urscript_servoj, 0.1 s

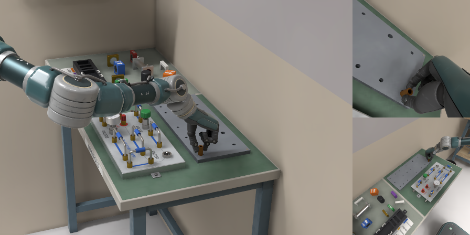R joints 72 57 -87 86 56 -47 42, 637 -297 25, -1 0 -100, 100 -2 -1, 3, tips 15 33 125, 16 59 127, 7 44 74, -10 40 66, -22 39 59. Torso joints 688. Base. Camera 8 -1581 840, 35 82 -45, 92 -38 2
servoj([1.2602, 1.0022, -1.5213, 1.5017, 0.9844, -0.8282, 0.7396])
rq_move(247)
set_thumb([0.015, 0.033, 0.125])
set_index([0.016, 0.059, 0.127])
set_middle([0.007, 0.044, 0.074])
set_ring([-0.010, 0.040, 0.066])
set_little([-0.022, 0.039, 0.059])
set_torso([0.688])
set_base([0.000, 0.000, 0.0000])

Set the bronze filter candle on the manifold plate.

servoj([1.2618, 1.0063, -1.5205, 1.5073, 0.9854, -0.8312, 0.7397])
rq_move(255)
set_thumb([0.016, 0.045, 0.120])
set_index([0.018, 0.047, 0.122])
set_middle([0.007, 0.044, 0.071])
set_ring([-0.010, 0.040, 0.063])
set_little([-0.021, 0.039, 0.056])
set_base([0.000, 0.000, 0.0001])
